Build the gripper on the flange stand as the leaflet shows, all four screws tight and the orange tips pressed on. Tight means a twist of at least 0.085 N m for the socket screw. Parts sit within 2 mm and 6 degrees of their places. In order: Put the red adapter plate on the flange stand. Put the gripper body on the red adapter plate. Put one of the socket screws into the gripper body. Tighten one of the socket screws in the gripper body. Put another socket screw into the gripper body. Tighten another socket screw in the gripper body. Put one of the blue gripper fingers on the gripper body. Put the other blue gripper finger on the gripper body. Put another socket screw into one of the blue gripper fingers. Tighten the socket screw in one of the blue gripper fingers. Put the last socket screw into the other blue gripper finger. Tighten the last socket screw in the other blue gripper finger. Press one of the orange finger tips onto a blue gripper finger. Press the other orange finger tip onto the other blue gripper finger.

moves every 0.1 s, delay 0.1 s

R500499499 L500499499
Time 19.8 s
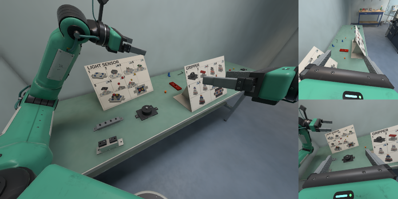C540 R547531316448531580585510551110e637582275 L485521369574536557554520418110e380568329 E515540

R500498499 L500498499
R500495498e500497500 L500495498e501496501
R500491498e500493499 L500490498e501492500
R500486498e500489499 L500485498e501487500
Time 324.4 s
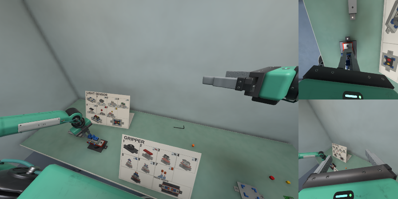C539 R547530316448531580585510551110e637582275 L388661346500600501541499591013e344559278 E515540

L500499498500480500500
hold
hold
L501499499500510500486
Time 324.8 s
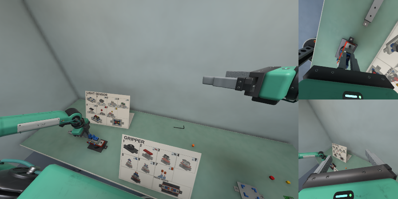C539 R547530316448531580585510551110e637582275 L387661346500600501503499600013e344559278 E515540

L501499500500520500500
L501499500500524500500
L501499500500524500500
L501499500500524500500
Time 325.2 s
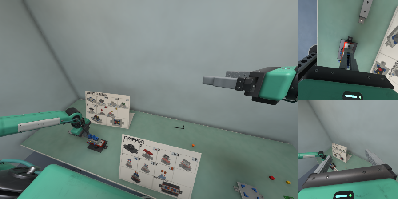C539 R547530316448531580585510551110e637582275 L387661346500600501525499597008e344559278 E515540

L501499500500524500500
L502499500500524500500
L502499500500524500500
L502499500501524500500
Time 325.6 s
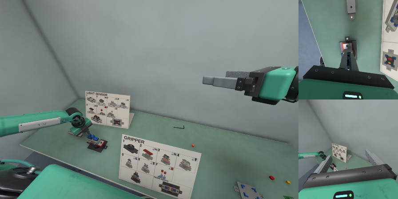C539 R547530316448531580585510551110e637582275 L388661347500600500557500582008e344560279 E515540

L502499499501522500500
L502499499500514500500
L501499499500505500500
hold
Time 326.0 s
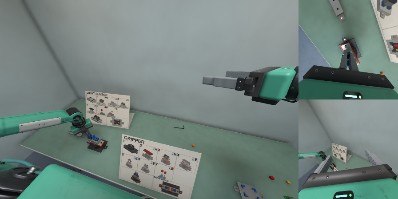C539 R547530316448531580585510551110e637582275 L388661347499600501578500562008e344561279 E515540

hold
hold
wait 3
L501500499500500500514
L501500499500500500505
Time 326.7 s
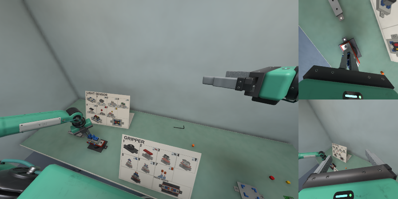C539 R547530316448531580585510551110e637582275 L388661347500600501579500562008e344560279 E515540

hold
hold
L500499498500487500500
L499499497500464500500
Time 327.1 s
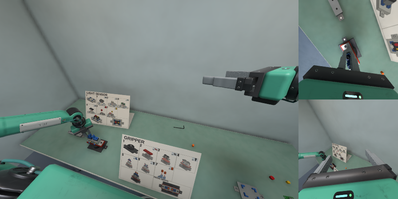C539 R547530316448531580585510551110e637582275 L388661347500600501578500563013e344561279 E515540

L499499496501447500500
L499499495501440500500
L500499496500453500500
L500499497500476500500
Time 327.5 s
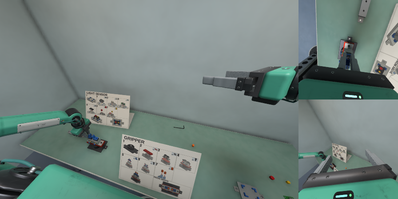C539 R547530316448531580585510551110e637582275 L387661346500600501515499599013e344559278 E515540

hold
hold
hold
L501499500500510500487
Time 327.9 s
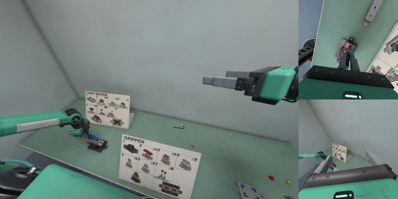C539 R547530316448531580585510551110e637582275 L387661346500600501503499600013e344559278 E515540

L501499500500519501500
L501499500500524501500
L501499500500524500500
L501499500500524500500
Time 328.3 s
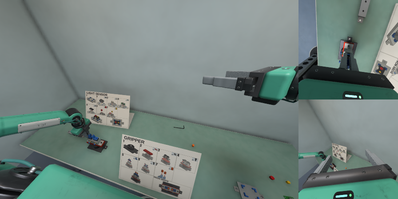C540 R547530316448531580585510551110e637582275 L387661346499600501530499596008e344559278 E515540

L502499500500524500500
L502499500500524500500
L502499499500523500500
L501499499500518500500
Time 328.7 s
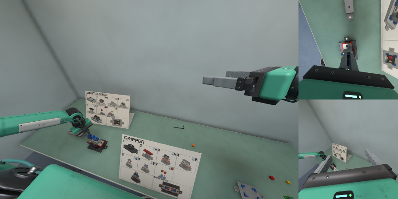C540 R547530316448531580585510551110e637582275 L388661347499600501560499580008e344560279 E515540

L501499499500512500500
L501499498500508500500
L501499498500508500500
L500499499500498500500
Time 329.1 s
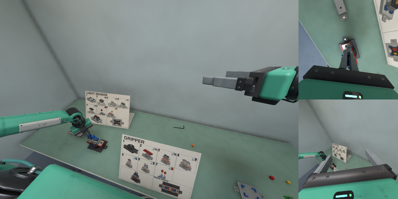C540 R547530316448531580585510551110e637582275 L388661347500600501573499568008e344560279 E515540

hold
hold
hold
hold
L501499499500499500514
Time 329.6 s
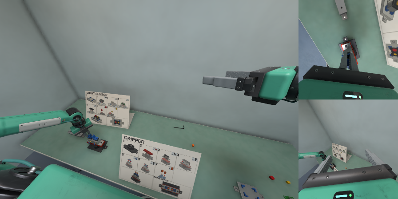C539 R547530316448531580585510551110e637582275 L388661347500600501571500571008e344560279 E515540

L501499499500499500505
hold
hold
hold
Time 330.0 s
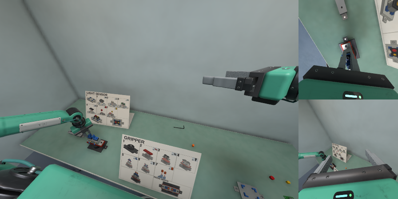C539 R547530316448531580585510551110e637582275 L388661347500600501570500571013e344560279 E515540

hold
L500499498500489500500
L499498497501469500500
L499498496501454500500
L499499495500449500500
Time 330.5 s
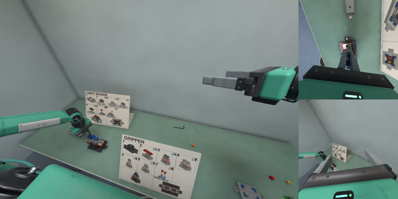C539 R547530316448531580585510551110e637582275 L388661347500600502547499588013e344560279 E515540

L500499496500460500500
L500499497500479500500
hold
hold
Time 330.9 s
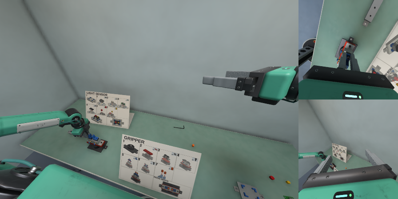C539 R547530316448531580585510551110e637582275 L387661346500600501502499600013e344559278 E515540

hold
L501498500500510500486
L501498500500520500500
L501499500500524500500
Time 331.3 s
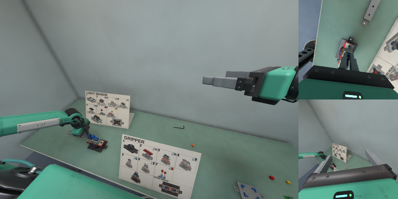C539 R547530316448531580585510551110e637582275 L387661346500600501512499599009e344559278 E515540

L501499500500524500500
L502499500500524501500
L502499500500524501500
L502499500500524500500
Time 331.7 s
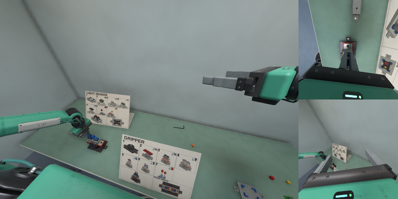C539 R547530316448531580585510551110e637582275 L387661347499600501545500589009e344560279 E515540

L502499500500523499500
L502499500500523500500
L502498500501522500500
L502498499501514500500
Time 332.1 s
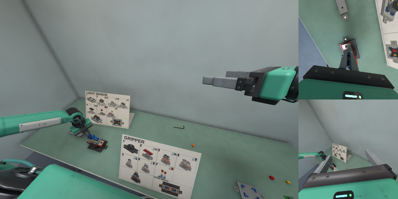C539 R547530316448531580585510551110e637582275 L388661347499600501573500569009e344560279 E515540

L501499499500505500500
hold
L501498499500500500500
L501498499500500500514
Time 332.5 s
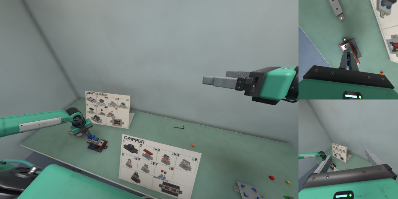C539 R547530316448531580585510551110e638582275 L388661347500600501578500562009e344560279 E515540

L501498499500500500509
hold
hold
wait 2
L500499497500477500496
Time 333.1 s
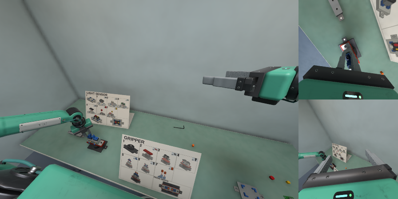C539 R547530316448531580585510551110e637582275 L388661347500600501578500562018e344560279 E515540

L499500496500453500500
L499499495501443500500
L500499495501442500500
L501499495500442500500
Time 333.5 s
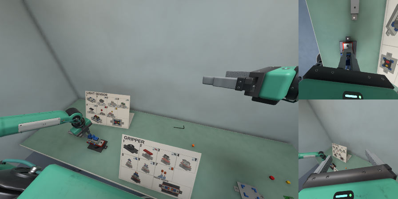C539 R547530316448531580585510551110e637582275 L388661346500600501536499593014e344559278 E515540

L501499496500446500500
L501499497500465500500
hold
L501499498500498500500
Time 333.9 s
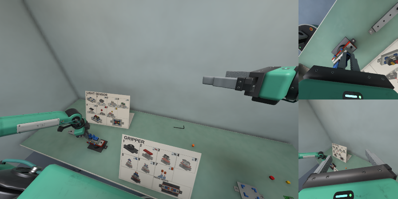C539 R547530316448531580585510551110e637582275 L388661345499600501466499594014e344558278 E515540

hold
hold
L500499500500523500486
L500499502500547500500
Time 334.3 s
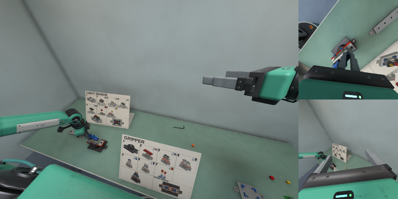C539 R547530316448531580585510551110e637582275 L388661345499600501467499594014e344558278 E515540

L501499502500557500500
L502499502500558500500
L502499502500558500500
L503499502500554500500
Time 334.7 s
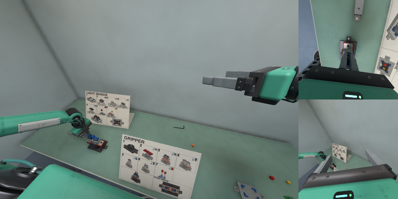C539 R547530316448531580585510551110e638582275 L388661347500600501546499589009e344559278 E515540

L502499500500534500500
L502499499501513500500
hold
hold
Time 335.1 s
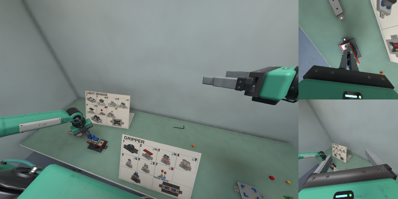C540 R547530316448531580585510551110e637582275 L388661347499600502578499563009e344560279 E515540

L500498497500477500514
L499498496500453500505
L499498496500443500500
L500499496500443500500
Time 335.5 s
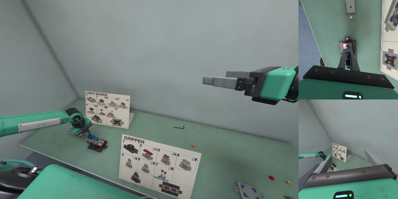C539 R547530316448531580585510551110e637582275 L388661347499600501545499589014e344560279 E515540

L500499495500442500500
L500499495501446500500
L501499496501465500500
L501499498
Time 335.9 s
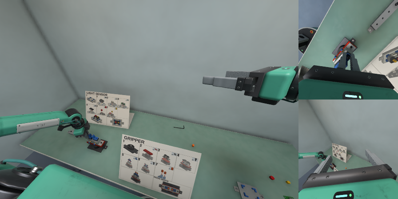C539 R547530316448531580585510551110e637582275 L388661345499600501469498595014e344558278 E515540

hold
hold
L500498500500524500486
L500498502500547500500
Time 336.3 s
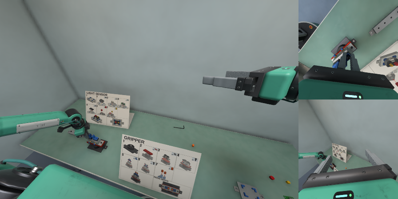C539 R547530316448531580585510551110e637582275 L388661345499600501467498594013e344558278 E515540

L501499502499557500500
L502498501500558500500
L502498501500559500500
L503498501500555501500
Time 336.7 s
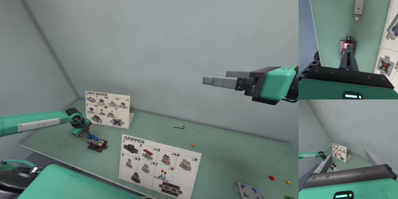C540 R547530316448531580585510551110e638582275 L388661346500600501547499588009e344559278 E515540

L503498500500535501500
hold
L501499499500498500500
hold
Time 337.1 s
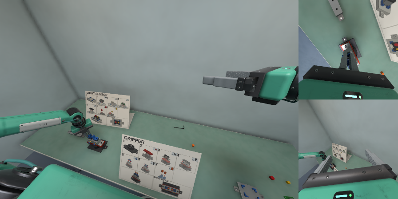C540 R547530316448531580585510551110e638582275 L388661347499600501578500562008e344561279 E515540

hold
hold
hold
L500498498500478500514
L499498497501455500505
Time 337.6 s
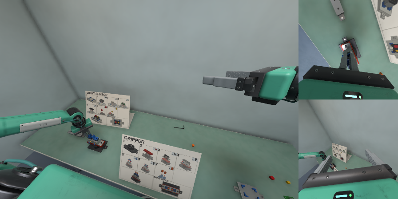C539 R547530316448531580585510551110e638582275 L388661347499600501575500566010e344561279 E515540

L498498496501444500500
L499499495501444500500
L500499495500444500500
L501499495500447500500
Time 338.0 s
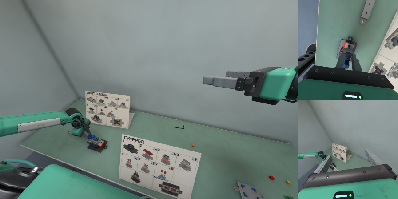C539 R547530316448531580585510551110e637582275 L388661346499600501505499600022e344559278 E515540

L501498497500466500500
hold
L500499499501498500500
hold
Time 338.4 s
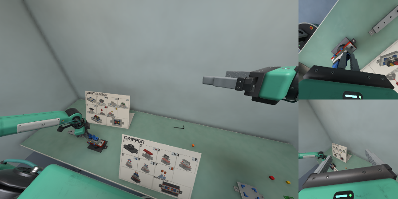C539 R547530316448531580585510551110e637582275 L388661345499600501466499594013e344559278 E515540

L501499498500500500500
hold
hold
hold
L500498500500524500486
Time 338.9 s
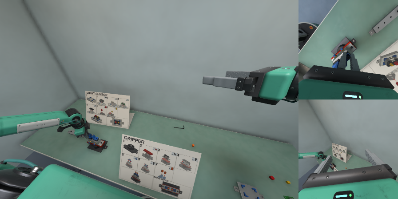C539 R547530316448531580585510551110e637582275 L388661345499600501465499594013e344558278 E515540

L500498501500547500500
L500499502500557500500
L502499502500558501500
L502499502500558501500
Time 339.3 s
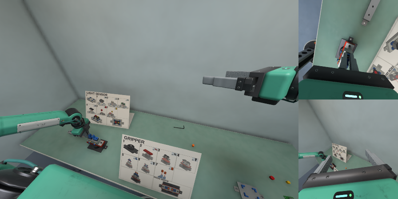C540 R547530316448531580585510551110e637582275 L388661346499600501518499598008e344559278 E515540

L503499501500554500500
L502499500500534500500
L502499499500513500500
hold
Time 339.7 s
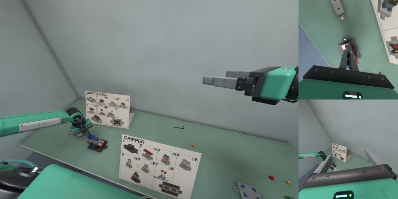C539 R547530316448531580585510551110e637582275 L388661347499600501578500563008e344560279 E515540

L501499499500500500500
L501499499500496500515
L500499498500477500505
L499499497500456500500
